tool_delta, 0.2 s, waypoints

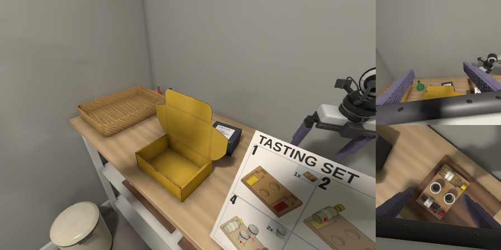R 397 374 405, -1 97 23, 97 7 -22, 128. L -133 -92 296, 58 27 77, 80 -3 -60, 128. Base. Camera 499, 0 56 83, 100 0 0

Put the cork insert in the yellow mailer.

R503510483490488530500 L500500500 B500500500
